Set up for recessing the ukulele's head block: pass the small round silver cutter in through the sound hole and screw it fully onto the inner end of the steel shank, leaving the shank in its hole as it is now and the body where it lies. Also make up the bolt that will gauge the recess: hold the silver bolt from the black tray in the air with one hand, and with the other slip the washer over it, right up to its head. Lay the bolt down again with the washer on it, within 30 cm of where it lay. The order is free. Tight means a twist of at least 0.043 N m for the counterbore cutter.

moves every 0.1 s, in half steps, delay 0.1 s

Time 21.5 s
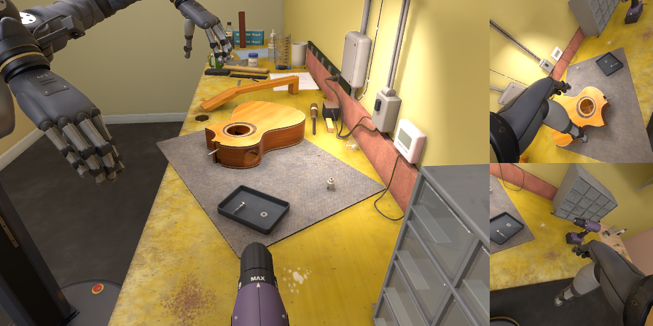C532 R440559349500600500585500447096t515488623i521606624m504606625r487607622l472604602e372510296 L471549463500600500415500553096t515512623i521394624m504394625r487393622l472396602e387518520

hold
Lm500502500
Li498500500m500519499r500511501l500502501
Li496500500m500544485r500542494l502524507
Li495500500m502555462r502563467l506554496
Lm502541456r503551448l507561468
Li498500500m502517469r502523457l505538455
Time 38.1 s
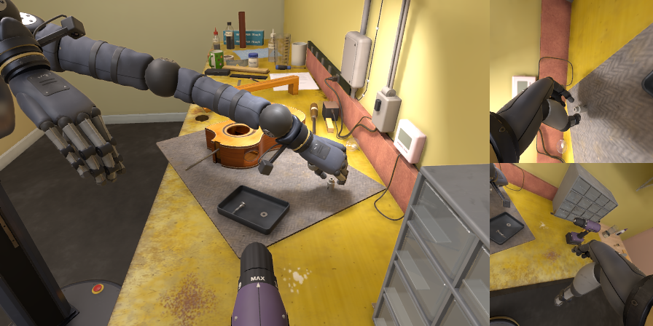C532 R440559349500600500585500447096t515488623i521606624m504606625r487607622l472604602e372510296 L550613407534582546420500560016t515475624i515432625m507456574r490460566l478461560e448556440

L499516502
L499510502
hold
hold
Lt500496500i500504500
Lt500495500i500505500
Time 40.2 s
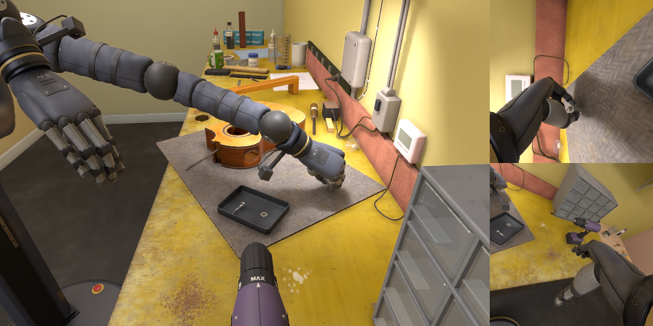C532 R440559349500600500585500447096t515488623i521606624m504606625r487607622l472604602e372510296 L550616408534582547420500560006t515468624i515439626m507456567r490460559l479460554e448557439

L456488511499478502500e500494544
L445500515500472500500r500499499l500499499
L445502515497472501500
L460504515487478505500
L480504515477486512500
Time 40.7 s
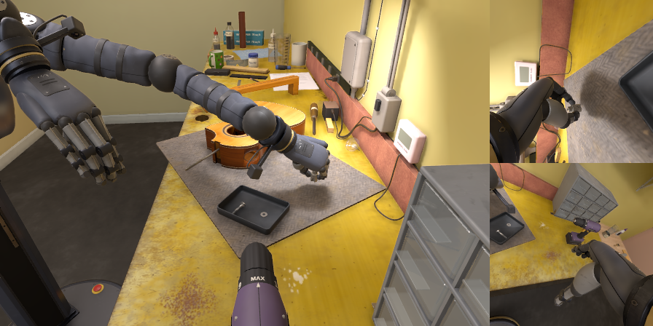C532 R440559349500600500585500447096t515488623i521606624m504606625r487607622l472604602e372510296 L539612411525582552410500543006t515468624i515439626m507456565r490458558l478458552e447556450

L493504515469494515500
L501506513467500514500
L505506513467500514500
L505504513466500513500
L505504513466500513500
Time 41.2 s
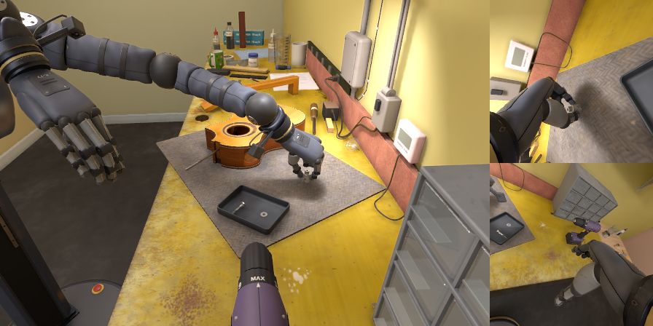C532 R440559349500600500585500447096t515488623i521606624m504606625r487607622l472604602e372510296 L536614414510596526407499537006t515468624i515439626m507456565r490458558l478458552e445557460

L504502515466500513500
L505500513466500513500
L505502513466500513500
L505502513468500512500
L506502511468500512500
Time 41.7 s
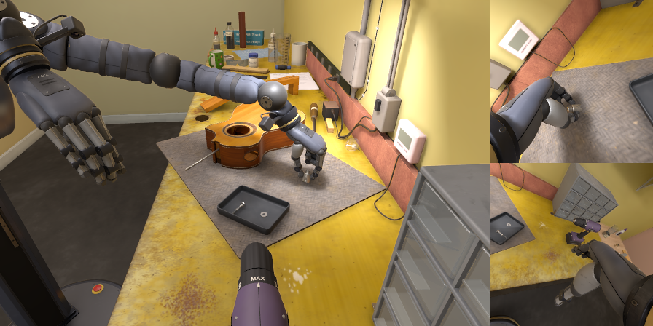C532 R440559349500600500585500447096t515488623i521606624m504606625r487607622l472604602e372510296 L537615416498600496407500537006t515468624i515439626m507456565r490458558l478458552e444558462

L503502508472500509500
L501502507479500508500
L502502510
L503504508503500499500
L501506507513500495500
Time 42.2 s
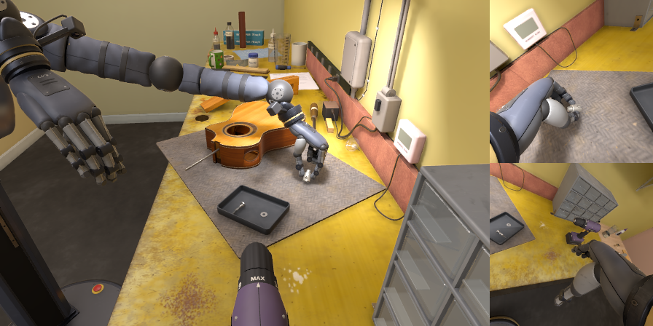C532 R440559349500600500585500447096t515488623i521606624m504606625r487607622l472604602e372510296 L538616418490596475407500537006t515468624i515439626m507456565r490458558l478458552e445559459

L502506505521500492500
L501508503526500490500
L499506502526500490500
L499506502521500492500
L502504501514500493500
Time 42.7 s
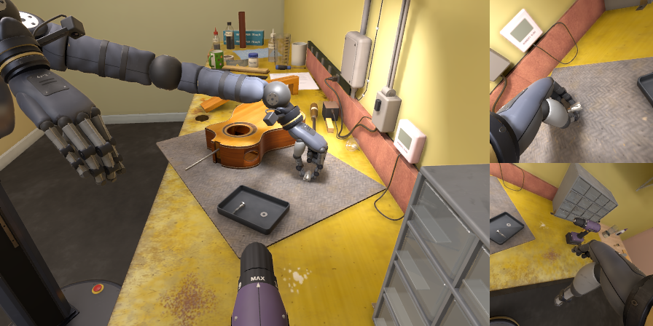C532 R440559349500600500585500447096t515488623i521606624m504606625r487607622l472604602e372510296 L539617420497600494407500537006t515468624i515439626m507456565r490458558l478458552e444559461

L502502501508500497500e502492501
hold
L500500500
hold
Lt500494498i501507498
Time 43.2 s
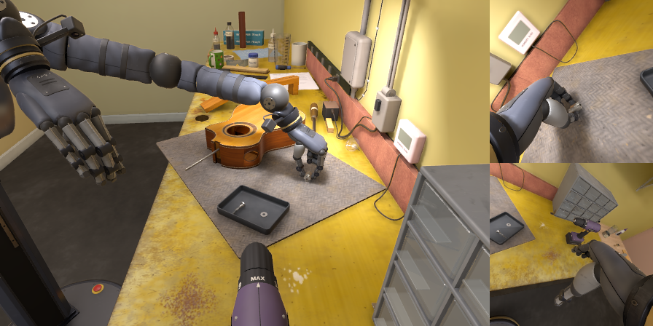C532 R440559349500600500585500447096t515488623i521606624m504606625r487607622l472604602e372510296 L539618421500600501407500537005t515468624i515440626m507456565r490458558l478458552e445557461

Lt500498500i500502500
Lt500501500i500499500
Lt500502500i500498500
Lt500503500i500497500
hold
Lt500501500i499497500m500500501r500500501l500500501
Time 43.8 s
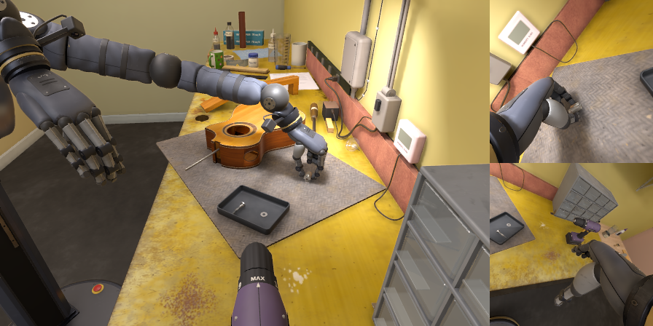C532 R440559349500600500585500447096t515488623i521606624m504606625r487607622l472604602e372510296 L539618421500600501407500537009t515471624i515437626m507456565r490458558l478458552e445558461

Lt500499500i500499499m500499503r500500502l500500502
Lm500500504r500503504l501502505
Lr500503504l500501503
Lm499500502r500502503
Lm499500502r500500502l500500502
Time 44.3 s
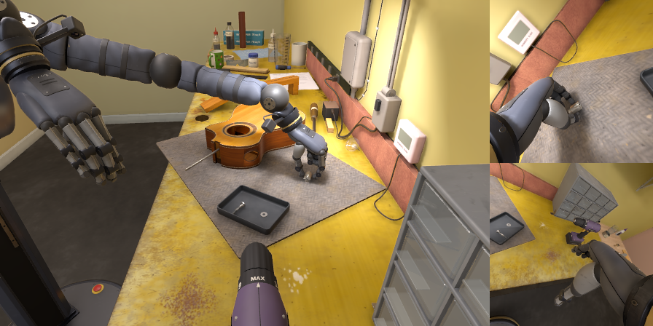C532 R440559349500600500585500447096t515488623i521606624m504606625r487607622l472604602e372510296 L539618421500600501407500537010t515471625i515435625m507456569r490461562l478460556e445558461

hold
Lm500500502r500499502l501501502
Lm500500502
Lm500500502
Ri499500500m500493500r500499500 Lm500500502
Ri497500500m500467494r500480501l501492504
Ri495500500m501445473r501448487l503463506
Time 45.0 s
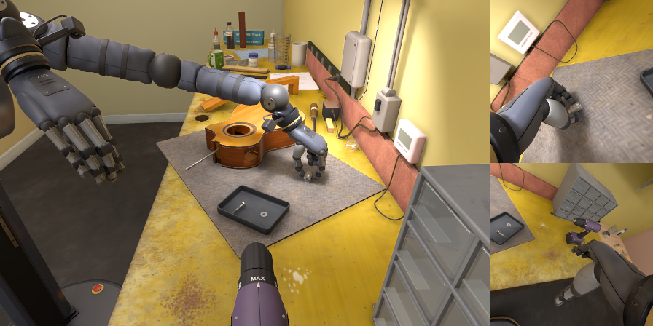C532 R440559349500600500585500447096t515488623i521606624m504605625r487606622l472604602e372510296 L539618421500600501407500537010t515471625i515435625m506456572r490460565l479460559e445558461

Ri495500500m502449457r502438457l507439486
Rm502473461r502459447l506447460
Rm501492478r502486461l505474456
Rm500497492r501498487l500496474
Rm500499495r500500498l500500491
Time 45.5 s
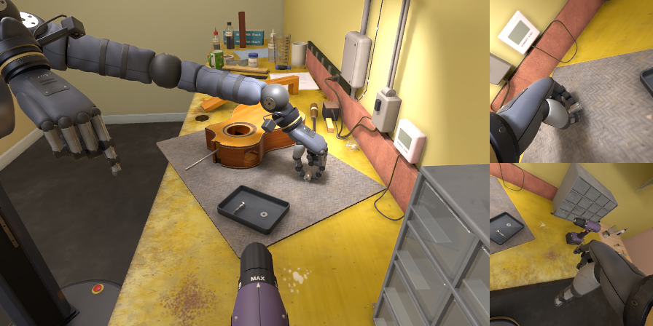C532 R440559349500600500585500447072t515488623i515605624m506544579r490540569l479538567e372510296 L539618421500600501407500537010t515471625i515435625m506456573r490460565l479460559e445558461

Rr500500498
Rr500500498l501500498
Rr500500498l501500498
Lt500494500i500504500m500500502r500500501l500500501
Rr500501499l500500498
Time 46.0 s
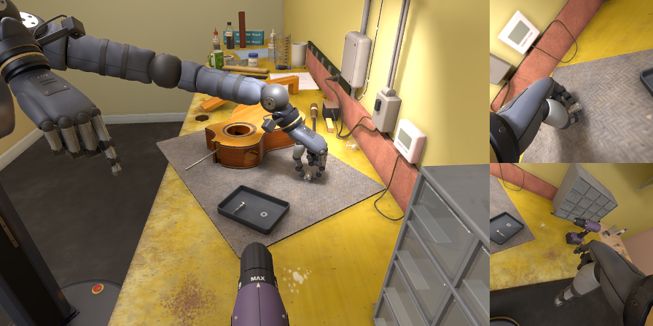C532 R440559349500600500585500447072t515488623i515605624m506543575r490540567l479538561e372510296 L539618421500600501407500537010t515471625i515435625m506456573r490460565l479460559e445558461

Lt500497500i500505500m500500501
Lt500498499i500502499
Lt501493498i501506498m500500498r500499499l500500499
Lt501490497i501508497m500500497r500500497l501500497
Lm500500497
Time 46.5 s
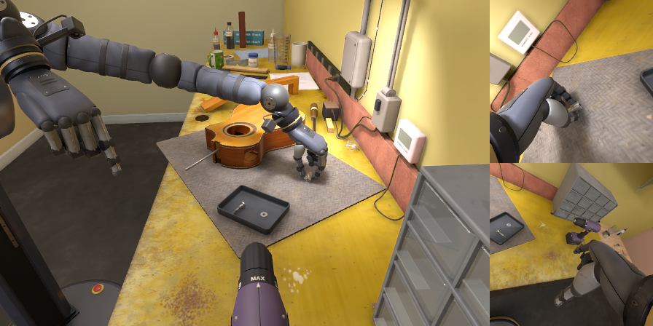C532 R440559349500600500585500447072t515488623i515605624m506543575r490540566l479539560e372510296 L539618421500600501407500537005t515467625i516438625m506456573r490460565l478460559e445558461

Lm500500497r500500497
Lm500500497r500500497l500500498
Lm500500497l500500498
Lm500500497r500500497l500500498
Lm500500497r500500497l500499498
hold
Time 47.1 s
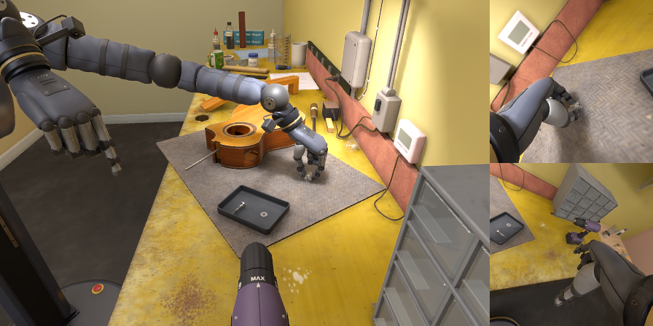C532 R440559349500600500585500447071t515488623i515605624m506543575r490540566l479538560e372510296 L539618421500600501407500537005t515467624i515438625m507456568r490460560l479460554e445558461

Lm500500497r500499498l500499498
hold
hold
Lm500499498r499499499l500499498
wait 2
R496508509507496499500 L497480501i501508498r500498499
R494516519515494496500 L497462501
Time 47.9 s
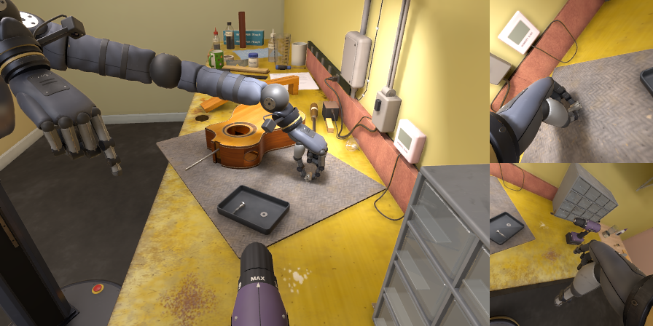C532 R440559349500600501585500447072t515488623i515605624m506543575r490540566l479538560e372511295 L539618420500600501407500537005t515467624i515438625m507455563r490458556l478458551e445557462

R492526527521490492500 L492444507
R489532534526486490500 L483434514
R485536539531486490500 L470422524
R486536542533486491500 L456418535500504500500
R487536543533484491500 L440438550500510500500
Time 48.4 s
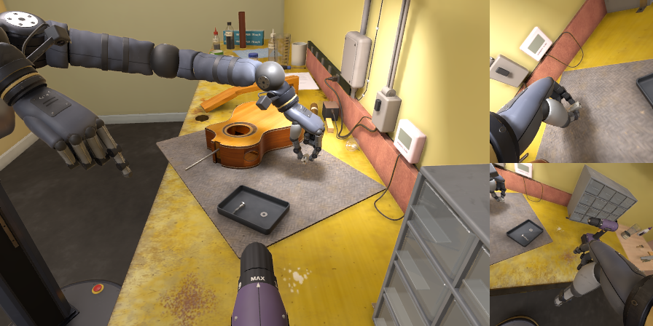C532 R438567358506598521590504456072t515488623i515605624m506543575r490540566l479538560e369519290 L535603423500600501407500537005t515467624i515438625m507455563r490457556l478458550e443552472

R487538543533484491500 L426466563499516502500
R487540543533486491500 L417490568499520502500
R488540541533486491500 L416500570499520502500
R488540541533484491500 L414504569499520502500
R488540541533484491500 L418504566499520502500
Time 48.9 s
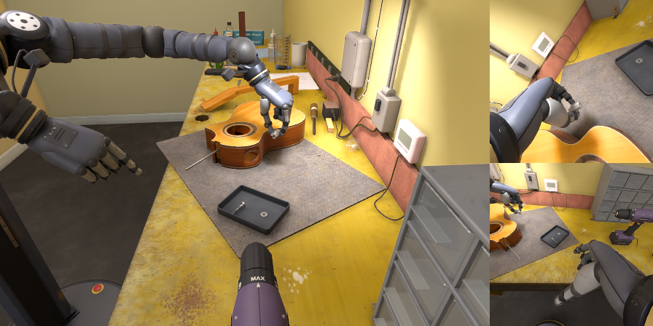C532 R435577371509586551596507472071t515488623i515605624m506543575r490540566l479538560e365537284 L516594440501600501413500550005t515467624i515438625m507455563r490457556l478458550e429543497

R488540541534486489500 L428504558499516502500
R490542542534486489500 L440506550497512501500
R490542542531486490500 L451508541499508502500
R490542542531486490500 L458508536499504502500
R491542544533486491500 L463508529e468472517
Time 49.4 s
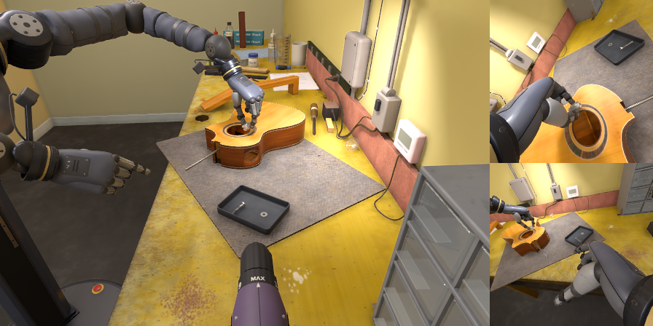C532 R432587384507565575599504488071t515488623i515605624m506543575r490540566l479538560e358557284 L497595455501600500421500561005t515467624i515438625m507455563r490457556l478458550e413527511

R491542544533486491500 L470506524
R494540543528486491500 L483504514
R501540542524488491500
R508538541520492494500
R511536538514494498500
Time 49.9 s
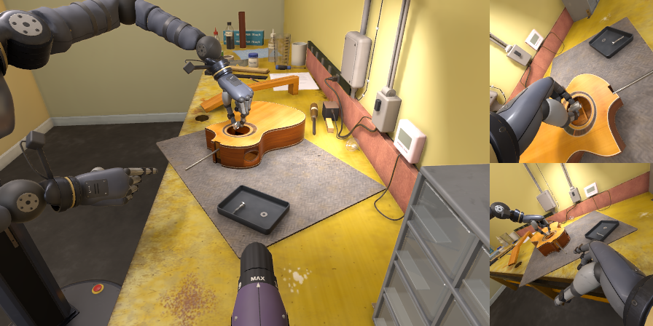C532 R430598397501542591600496501071t515488623i515605624m506543575r490540566l479538560e356572290 L491597460500600500421500562005t515467624i515438625m507455563r490457556l478458550e408522513

R517532536507496499500
R522532534503500497500
R524532535503500499500
R525530533
R523526528 Lt499492498
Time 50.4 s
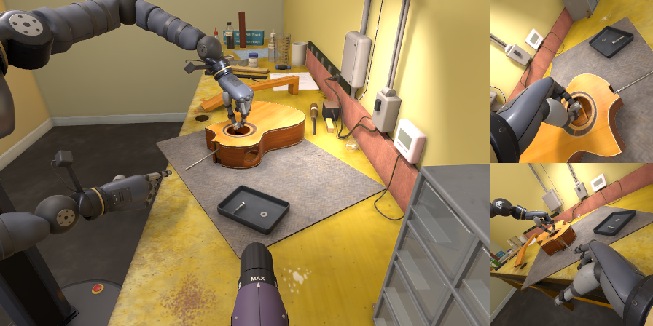C532 R435607407498534594600494504071t515488623i515605624m506543575r490540566l479538560e362577301 L491597460500600500421500562005t515467624i515438625m507455563r490457556l478458550e408522513

R518522523
R509512513
R503504503 L498498499
hold
hold
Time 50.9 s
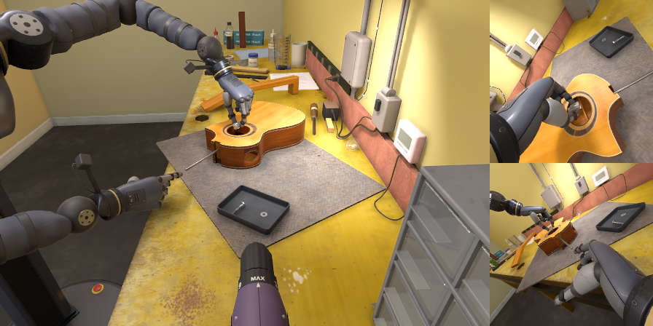C532 R439612412498534594600494504071t515488623i515605624m506543575r490540566l479538560e366578307 L491597460500600500421500562005t514467624i515438625m507455563r490457556l478458550e408522513

Lt502492498
hold
hold
hold
hold
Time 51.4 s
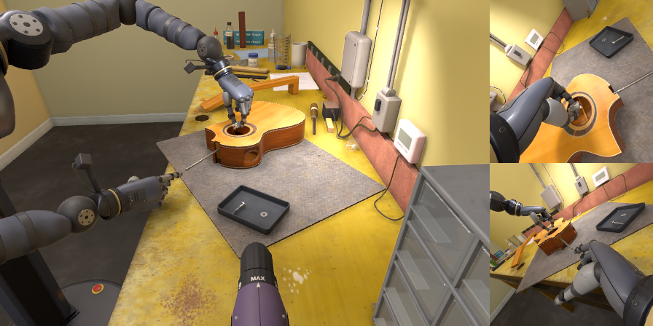C532 R439612412498534594600494504071t515488623i515605624m506543575r490540566l479538560e366578307 L491597460500600500421500562005t514467624i515438625m507455563r490457556l478458550e408522513

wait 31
Lt502492498
hold
hold
hold
hold
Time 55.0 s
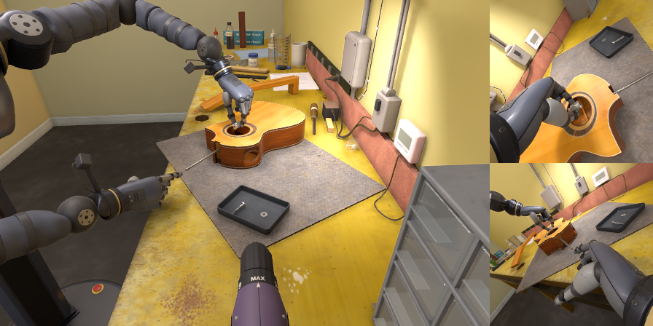C532 R439612412498534594600494504071t515488623i515605624m506543575r490540566l479538560e366578307 L491597460500600500421500562005t515467624i515438625m507455563r490457556l478458550e408522513

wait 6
R503500503 L499512502503500499500
R507500510498500499500 L499524502503500497500
R508500512 L500526500
R508500510 L500524500501500498500
R507500510 L500522500
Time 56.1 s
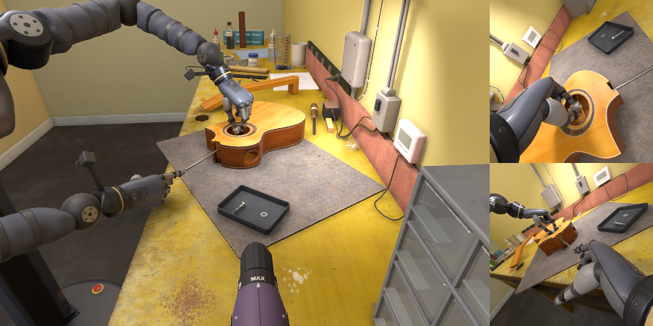C532 R441612414499535594600494504071t515488623i515605624m506543575r490540566l479538560e367578309 L491601461501600502421500562005t515467624i515438625m507455563r490457556l478458550e409523513

R505498509 L498520499
R505500504 L498520499
R505500504 L500520500
hold
hold
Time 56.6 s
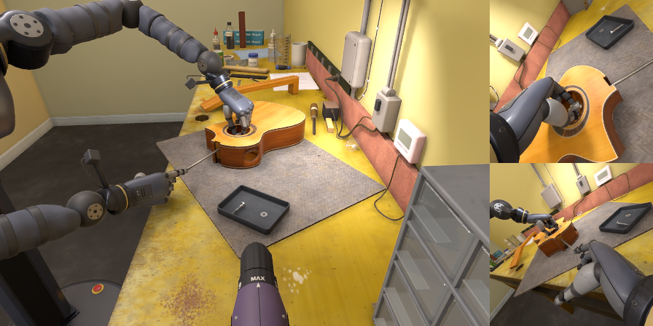C532 R442612416499535594600494504071t515488623i515605624m506543575r490540566l479538560e369578311 L491607461501600502421500562005t515467624i515438625m507455563r490457556l478458550e410525512

hold
L498498499
hold
hold
L500500500
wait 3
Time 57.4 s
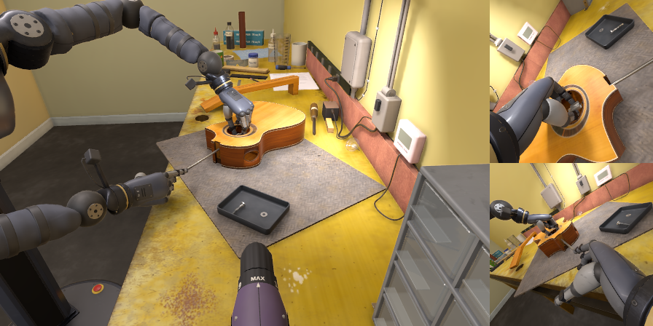C532 R442612416499535594600494504071t515488623i515605624m506543575r490540566l479538560e369578311 L491607461502600502421500562005t515467624i515438625m507455563r490457556l478458550e410525512

hold
hold
hold
hold
hold
Lt500492498
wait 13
R501500503
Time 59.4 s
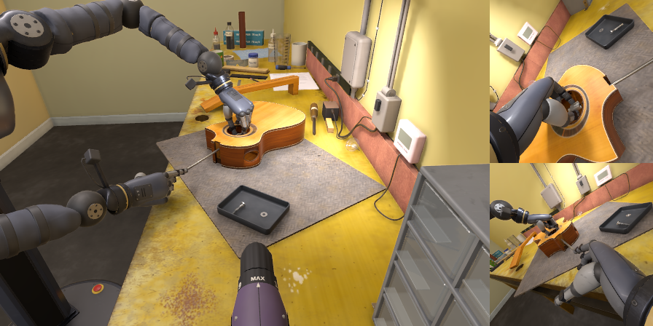C532 R442612416499535594600494504071t515488623i515605624m506543575r490540566l479538560e369578311 L491607461502600502421500562005t515467625i515438625m507455563r490457556l478458550e410525512

R502500505
R504498506
R505498504
R505500504
R505500504
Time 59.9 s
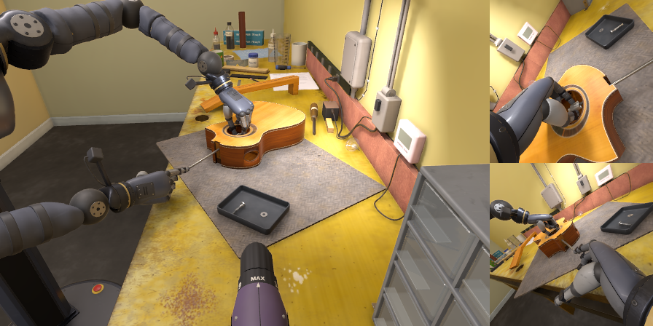C532 R443611417499535594600494504071t515488623i515605624m506543575r490540566l479538560e370578312 L491607461502600502421500562005t515467625i515438625m507455563r490457556l478458550e410525512

R504500506
R502498505
hold
hold
R500500500 L498500499
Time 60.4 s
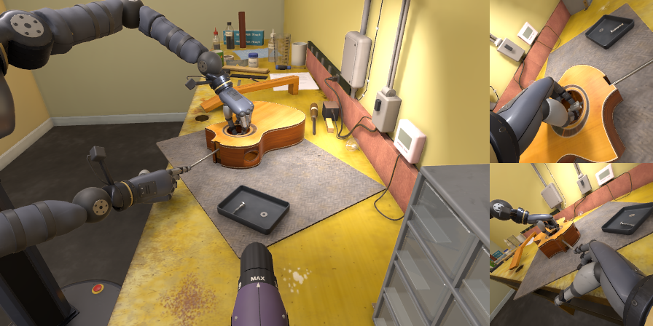C532 R444611418499535594600494504071t515488623i515605624m506543575r490540566l479538560e370577314 L491607461502600502421500562005t515467625i515438625m507455563r490457556l478458550e410525512

hold
hold
hold
hold
hold
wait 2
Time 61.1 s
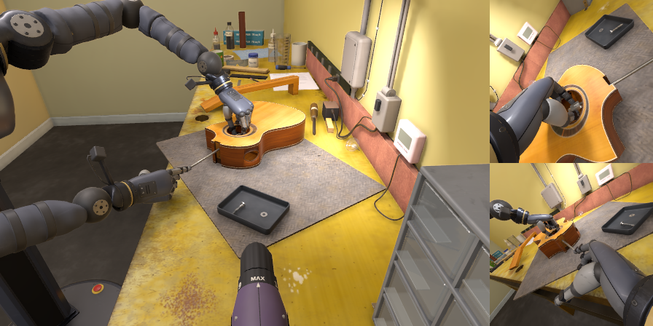C532 R444611418499535594600494504071t515488623i515605624m506543575r490540566l479538560e370577314 L491607461502600502421500562005t515467625i515438625m507455563r490457556l478458550e410525512

hold
hold
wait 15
R505500504
R508500510
R509498513
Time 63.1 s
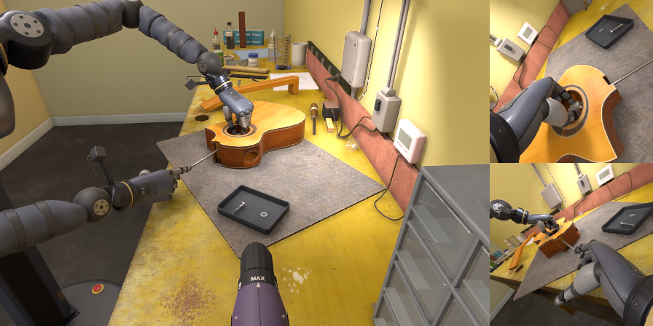C532 R445611418499535594600494504071t515488623i515605624m506543575r490540566l479538560e371577314 L491607461502600502421500562005t515467625i515438625m507455563r490457556l478458550e410525512

R508498512
R508498510
R509498509501500498500
R510498511
R508500510
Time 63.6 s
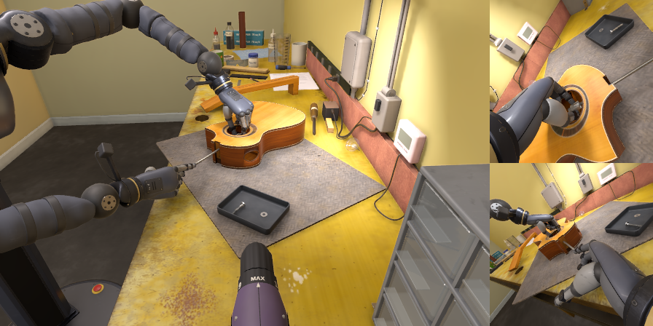C532 R447611422499535594600493504071t515488623i515605624m506543575r490540566l479538560e373576318 L491607461502600502421500562005t515467625i515438625m507455563r490457556l478458550e410525512

R504500506
hold
hold
hold
Ri501501500
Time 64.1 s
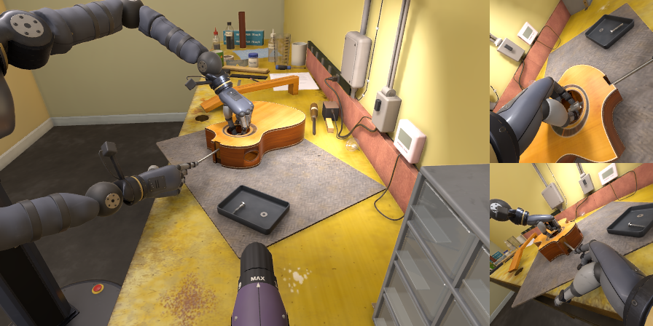C532 R448611423499535594600493504071t515488623i515605624m506543575r490540566l479538560e374576320 L491607461502600502421500562005t514467625i515438625m507455563r490457556l478458550e410525512

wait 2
Lt501493498i501507498
Ri500501499 Lt501497499i501503499
Ri500502499 Lt500501500i500499500
Lt500502500i500498500
hold
R500500500
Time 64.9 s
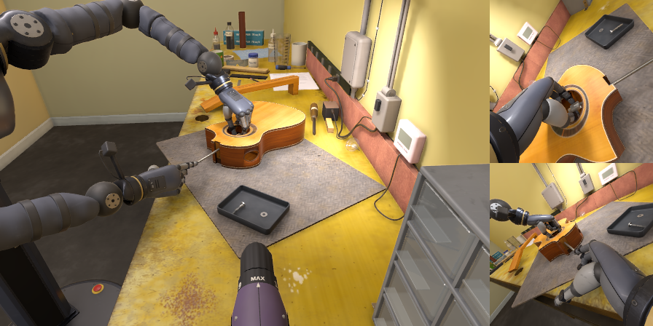C532 R448611423499535594600493504070t515488623i515603625m506543575r490540566l479538560e374576320 L491607461502600502421500562008t514468625i515436625m507455563r490457556l478458550e410525512

Ri500503499 Lt500502500i500501500m500500501r500501501l500500501
hold
Lr500500501
Ri500502499 Lt500503500i500501500
Rt500502501i500498501
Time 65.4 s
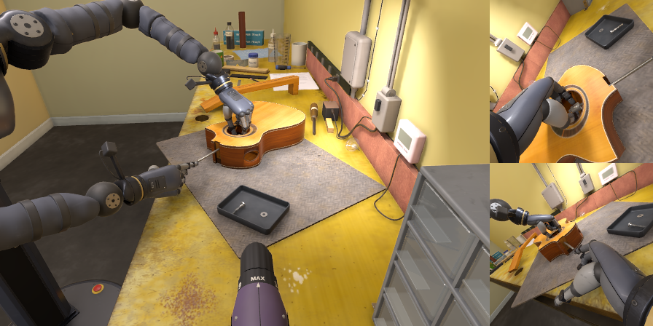C532 R449611423499535594600493504071t515488623i515605624m506543575r490540566l479538560e374576320 L491607461502600502421500562008t514469624i515437625m507455564r490457557l478458551e410525512

R490494489t500510501i500490501 L501494503
R479486473t500512501i500488501 L501486503499500502500
R472480459t500513501i500488500 L501480503498500504500t500503501
R471478452502500501500i500489500 L501480503t501499500i500502500m500502509r500502507l501503506
R482478442504504500500i500488500 L502488501t500495500i500505500m499501511r500503509l501503508
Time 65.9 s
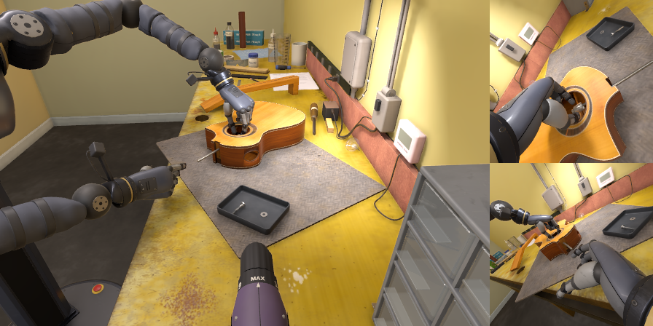C532 R444608417499535594600493504049t515502627i515590625m506543575r490540566l479538560e371577313 L491605461500600501421499562011t514472625i515437625m507455564r490457557l478458552e410525512

R496478430509506500500t500503498i500488500 L502496501498500499500t500494500
R507480420511510500500t500508499i500488500 Lt500495500i500505500
R516478411513512501500t500510500i500488500 Lt500495500i500505500
R520478406514512502500t500511500i500495500 Lt500495500i500505500
R521478404515514500500t500511500i500494500 Lt500495500i501506500
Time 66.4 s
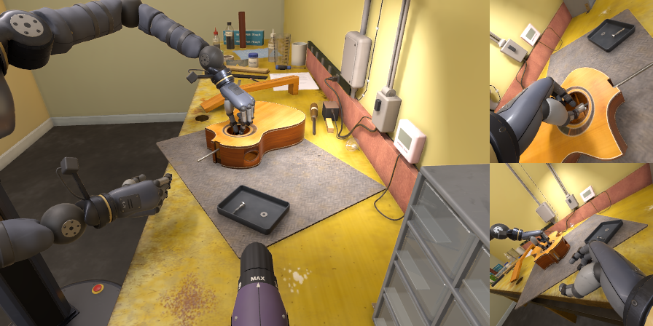C532 R445602395507526596600494494030t515512624i515571626m506543575r490540566l479538560e362574299 L492604461500600500421500562000t515464625i516444626m506456574r490460566l479461559e410524512

R522478407515514500500t500510500 Lt500495500
R521478409513514501500t500503500i500498500 Lt500496500
R522478407513514501500t500501499i500496499m500500498r500500498l500501499 Lt500496499i500505499m500500499r500499499l500500499
R522480407513514499500t500504500i500499500m500501500r500499500l500501500 Li501505498m501500497r500499498l500499498
R522480407515514500500r500499500e478484475 Lt501496499
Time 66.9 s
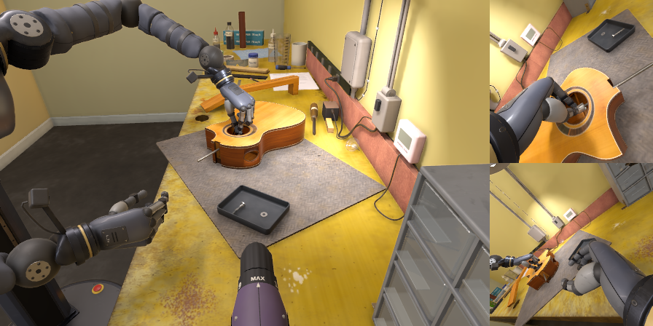C532 R452595369520514597598496480019t515521624i516566625m506543574r490540565l479539559e356567287 L492604461500600500421500562000t515460625i517449626m506456574r490460565l479461559e410524512

R521478409515514500500t500504500m500500501r500500501 Lt500496499i500501500r500500498
R519480414513512501500i500497499m500500499r500501499l500500499 Li499499500m500501500r500501500l501500501
R517482424511512500500i499500500m500499500r500501500l500499500 Lm500501501r500500501
R515486441509510500500m500500501 Li500501500m500500502
R510492458506506501500m500500501 Lt500496499i500499500r500500501
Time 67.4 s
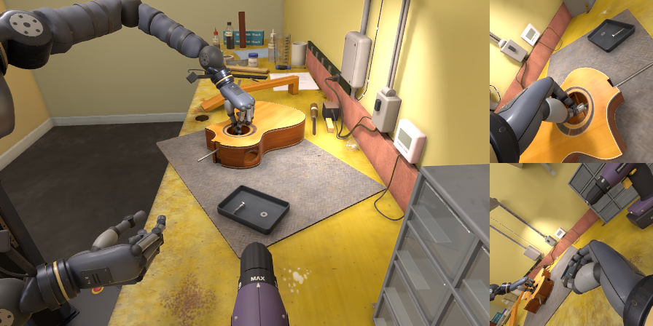C532 R457589346532502595595499468014t516526624i515566625m506543574r490541566l478539559e351562281 L492604461500600500421500562000t514461625i517450625m507457572r490460564l479460558e410524512

R505494478 Li501500500r500500501l500501501
R501498492502502501500 Lt501494499i501504499m500500499r500500499l500501500
Lm500500498l500500499
R499500502500500500500 Lm500500498r500500498l500499498
Lt500496499i500504499
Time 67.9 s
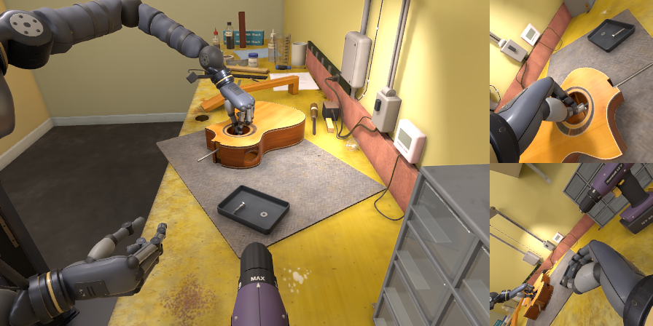C532 R458588342534500594594500466014t515526624i515567626m506543575r490541566l478539560e350561280 L492604461500600500421500562000t515459625i517448626m507456572r490460564l479461558e410524512

R500500500 Lt500497499i500503499
hold
Lr500500501l500500501
Lm500500501
Li501501499
Ll500501500
Lt501497499
Lt501498499i500499500m500500501r500500501l500500501
hold
Lm500500501r500500501
Lt500497499r500500501l501500501
Lm500500501
Li499498500
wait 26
L505502494
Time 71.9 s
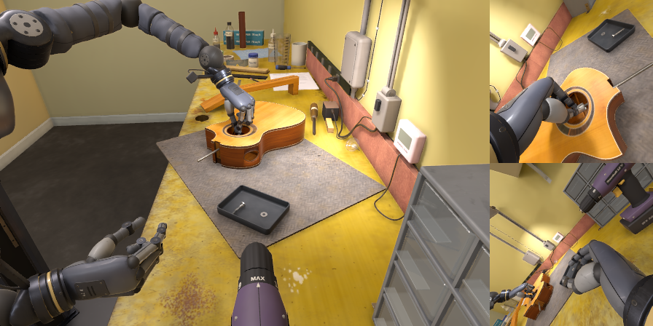C532 R458588342534500594594500466014t515526624i515567626m506543575r490541566l478539560e351561280 L492604461500600500421500562000t514461625i517450625m507456574r490460566l479461560e410524512

L511508490500502500500
L507512494
L500512500
L493512506t500494498i501503499m500500499r500500499l500500499
L490512508m500500498r500500498l500500498
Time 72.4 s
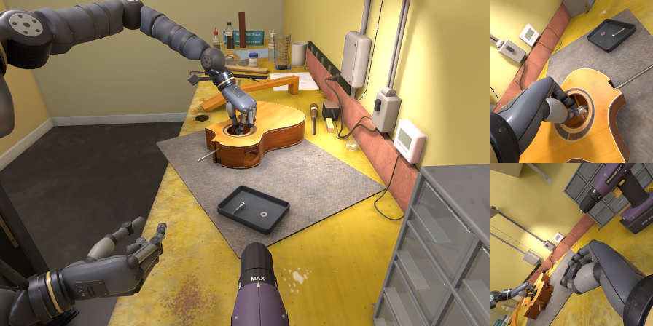C532 R458588342534500594594500466014t515526624i515567626m506543575r490541566l478539560e351561280 L493605460500600500422500562000t514462625i517450625m507456574r490460566l479461560e411526512

L488508512t501494498m500500497r500500497l500500498
L485504513t501497499i500498500m500500499r500500499
L487500509t501494499i500503499
L493496506501500503500t501496499i499500500
L503494499
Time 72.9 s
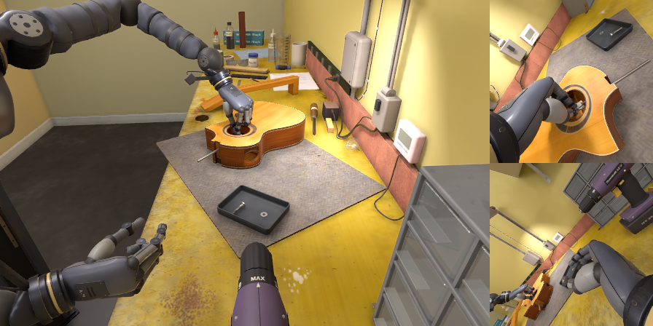C532 R458589342534500594594500466014t515526624i515567626m506543575r490541566l478539560e351561280 L490605462500600500422500562000t514461625i517450625m507456572r490460564l479461558e409523513

R500500500 L510492492m500500501r500500501l500500501
Lt501494499i501503499
L503498497t501493499m500500499r499500500l500500499
Lt501494499r500500499l500500499
Lt501497499i500499500m500500499
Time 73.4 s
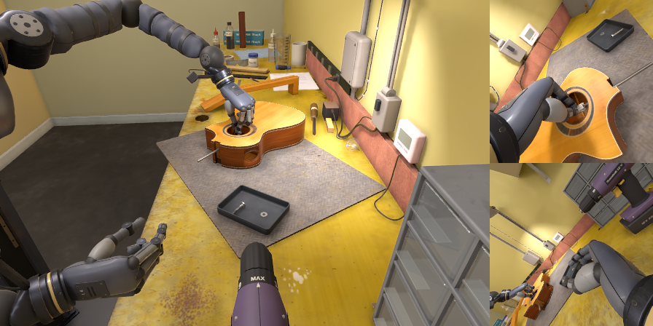C532 R458589342534500594594500466014t515526624i515567626m506543575r490541566l478539560e351561280 L492604461499600500422500562000t514460625i517450625m507456572r490460564l479461558e410524512

Lm500500501r500500501l500500501
Lm500500502
R500500500 Lr500500502l500500502
hold
hold
Lm500500501
Lt501497499
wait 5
Li500498500
hold
hold
Lt500497499
hold
hold
L507502494
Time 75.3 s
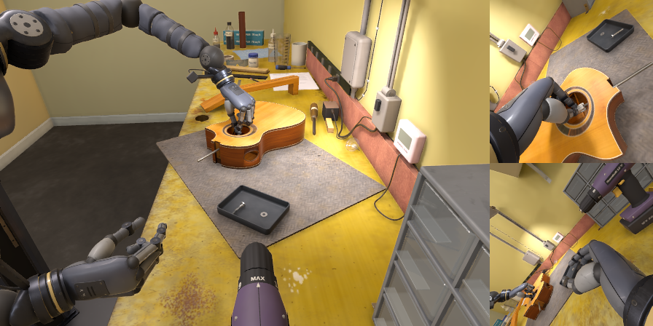C532 R458589342534500594594500466014t515526624i515567626m506543575r490541566l478539560e351561280 L492604461500600500422500562000t514461625i518450625m507456574r490460566l478461560e410524512

L512506488
L509512491
L503514499
L493514506
L489514510500500500500
